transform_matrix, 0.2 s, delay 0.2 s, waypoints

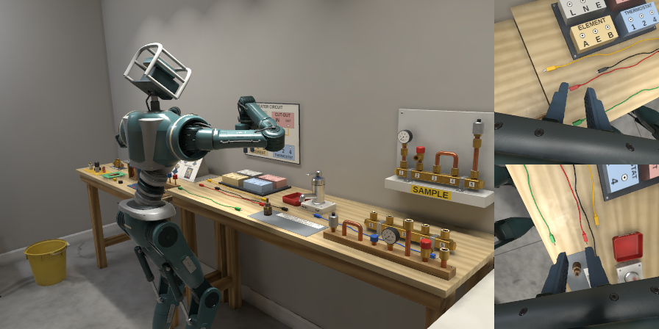R 379 -182 257, 2 2 -100, 99 -10 1, 26. L 406 278 223, 37 -31 -87, -57 -82 5, 25. Base. Camera -826 -1535 594, 64 73 -22, 74 -67 -4
right matrix: 0.105 0.994 0.016 0.379 0.994 -0.105 0.015 -0.182 0.017 0.014 -1.000 0.257; gripper: 0.026
left matrix: 0.730 -0.573 0.372 0.406 -0.483 -0.818 -0.312 0.278 0.483 0.048 -0.874 0.223; gripper: 0.025
base: 0.000 0.000 0.000

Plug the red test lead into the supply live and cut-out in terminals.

right matrix: 0.087 0.996 0.008 0.385 0.983 -0.084 -0.162 -0.198 -0.161 0.022 -0.987 0.217
left matrix: 0.655 -0.711 0.257 0.407 -0.699 -0.699 -0.151 0.263 0.286 -0.081 -0.955 0.189
